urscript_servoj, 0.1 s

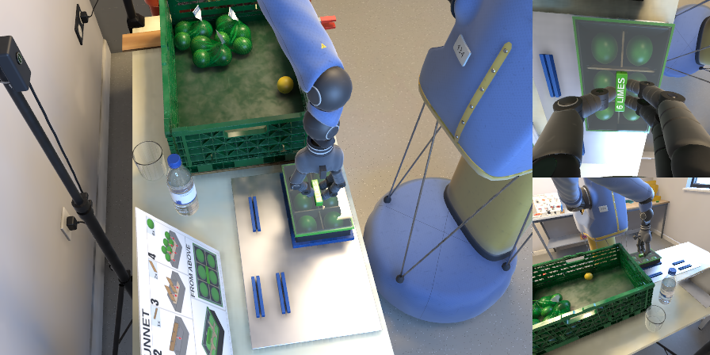R joints 113 15 -113 126 -64 10 30, 542 34 90, -1 0 -100, -98 21 1, 11, tips 0 -19 175, 15 15 178, -15 15 177. Torso joints 559. Camera 881 712 1250, -17 -54 -83, -94 34 -3
servoj([1.9752, 0.2701, -1.9696, 2.1982, -1.1202, 0.1666, 0.5235])
rq_move(236)
set_thumb([0.000, -0.019, 0.175])
set_index([0.015, 0.015, 0.178])
set_middle([-0.015, 0.015, 0.177])
set_torso([0.559])

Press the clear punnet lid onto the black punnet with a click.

servoj([1.9850, 0.2720, -1.9645, 2.2019, -1.1233, 0.1749, 0.5265])
rq_move(255)
set_thumb([0.000, 0.008, 0.162])
set_index([0.015, -0.007, 0.168])
set_middle([-0.015, -0.005, 0.168])
